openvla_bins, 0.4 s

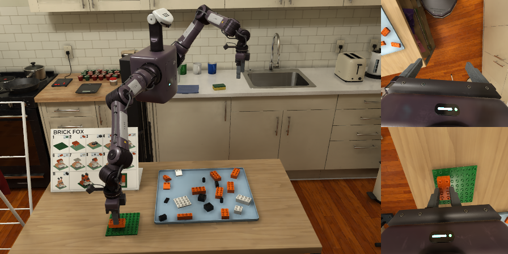R -297 368 1367, 1 90 44, -4 -44 90, 24. L 279 -300 1897, 1 89 45, 31 -43 85, 110. Base. Camera 993, -2 -90 -44

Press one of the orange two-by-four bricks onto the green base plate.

128 133 131 128 128 128 0 128 128 128 128 128 128 255 128 128 128
